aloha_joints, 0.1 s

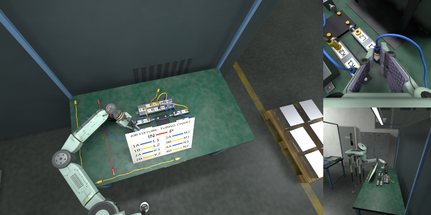R joints -33 95 88 88 -139 -82 -100, 663 -239 73, -47 -53 -70, -74 67 -2, 12. Torso joints 596. Base. Camera 294 -223 1189, 39 -19 -90, -28 -96 8
[-0.582, 1.661, 1.534, 1.543, -2.434, -1.427, -1.747, 0.10, 0.596, 0.000, 0.000, 0.000]

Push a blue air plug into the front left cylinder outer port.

[-0.577, 1.659, 1.540, 1.539, -2.431, -1.430, -1.748, 0.00, 0.596, 0.000, 0.000, 0.000]
